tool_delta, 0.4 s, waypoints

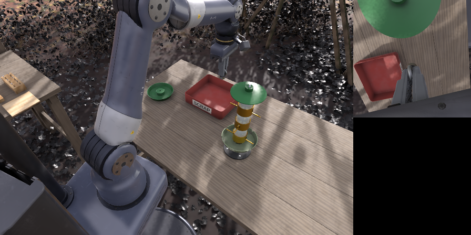R 138 520 733, 0 100 -1, -62 0 -79, 5. Base. Camera 881, -4 71 70, 100 6 0

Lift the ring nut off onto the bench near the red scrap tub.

R431491629500499520495
